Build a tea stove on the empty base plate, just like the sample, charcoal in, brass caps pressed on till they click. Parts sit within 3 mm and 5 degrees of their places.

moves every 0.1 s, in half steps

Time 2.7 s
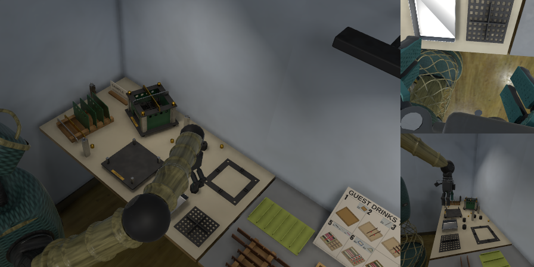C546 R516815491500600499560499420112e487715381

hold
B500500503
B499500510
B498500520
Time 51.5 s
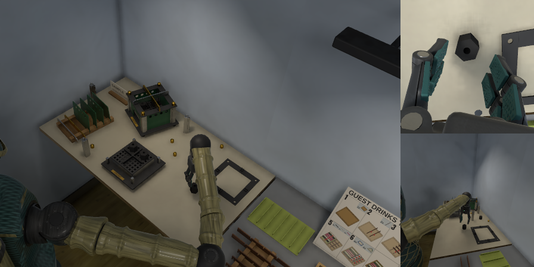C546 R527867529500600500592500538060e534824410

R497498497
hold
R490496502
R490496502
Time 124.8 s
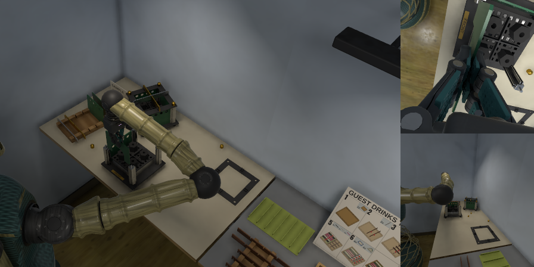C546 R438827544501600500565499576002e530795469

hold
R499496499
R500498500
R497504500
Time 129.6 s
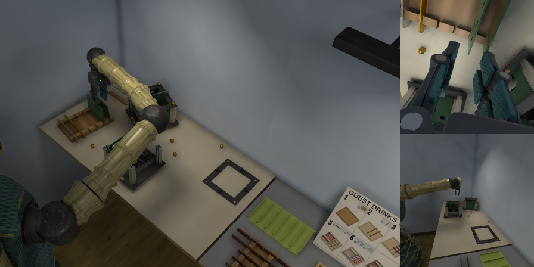C546 R402842630497600494572506569032e480785536

R492510523
hold
hold
R500500500
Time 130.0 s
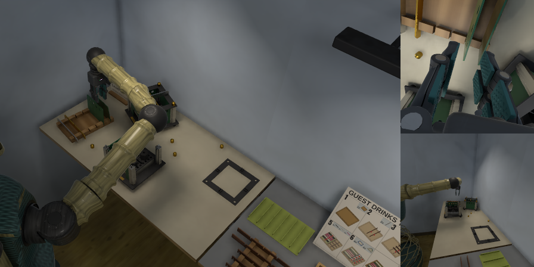C546 R401843631496600496573505568032e478786538

R497504503500500500487
R478520523
R460540542
R461568537e459534533
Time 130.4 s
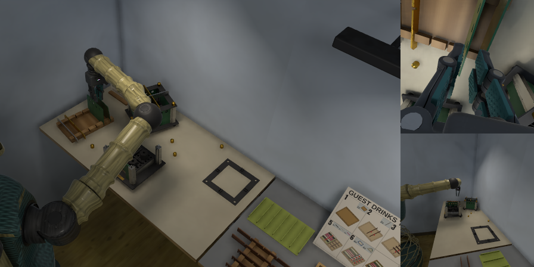C546 R396849637496600495573506569019e472787542

R473582522503502500500e478542523
R487572507e492532511
R493548502e499518504
R493522499e500510503
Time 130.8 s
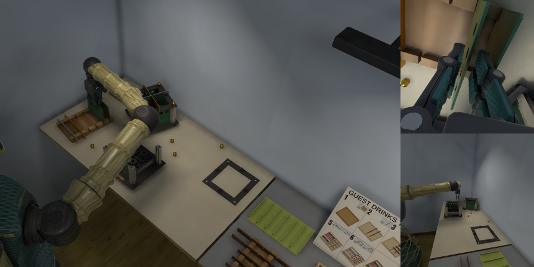C546 R393863639496600496573505568019e469794545

R496506499500498500500
hold
R500500500500500500481
hold
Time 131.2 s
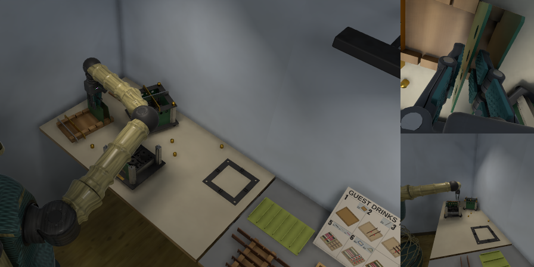C546 R393863639496600496573505568014e469795545

hold
hold
hold
hold
R501478499
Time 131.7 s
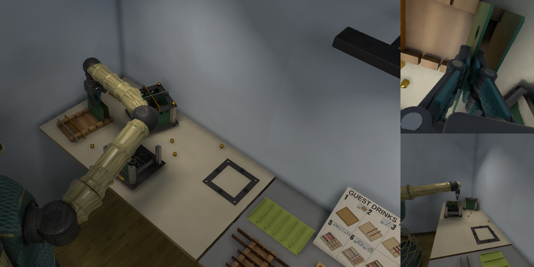C546 R393863639496600496573506568003e469795545

R501452499
R500426497e500472494
R501412493501504499500e504468490
R519416474500512500500
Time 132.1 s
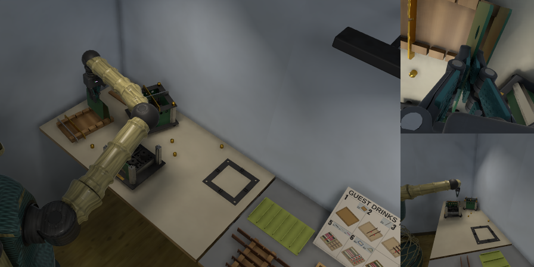C546 R393852639496600496573505568003e470789544

R539424451500522500500
R554440433500530500500
R557452424500532500500e577480438
R560464421499534499500e577490435
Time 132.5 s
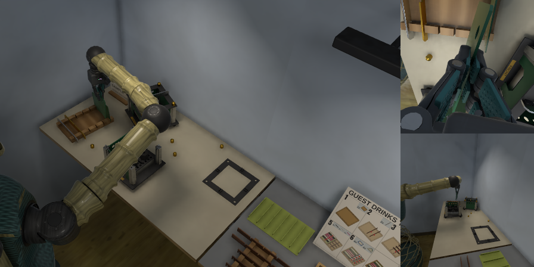C546 R404836625496600498586504551003e484782532

R562470421499536499500e574490432
R562472421499534499500e570492431
R561472420499534499500e567494428
R560474421499536499500e564498426
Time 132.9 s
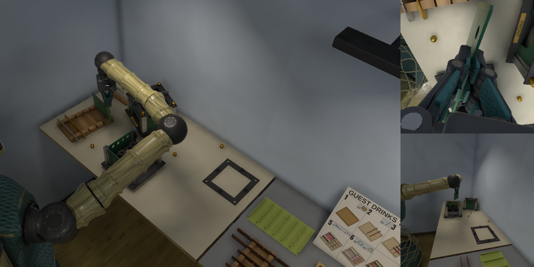C546 R417831610497600500595503530003e500780517

R562474421499536499500e561504426
R562472421499534499500
R560470421497534500500
R558472420497536500500
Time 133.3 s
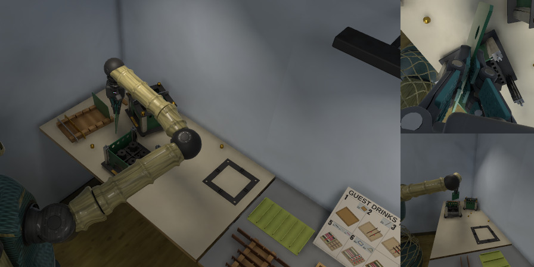C546 R431825593498600500600502503003e513781500

R560472421499536499500
R561472423499534499500e547522420
R560472421499534499500e543530424
R560474421499536499500
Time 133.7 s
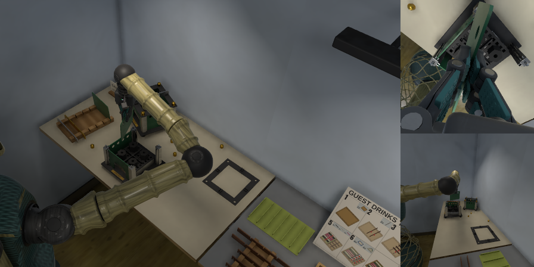C546 R446819574499600501596501474003e523785482

R560474421499536499500
R560478421497534497500
R560488421497534497500
R558510426499534499500
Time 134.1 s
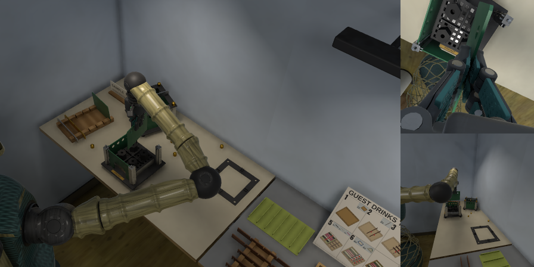C546 R460815557501600501586500449003e531793465

R553532431499530499500
R535554453497522500500
R518562476497512500500
R506540491
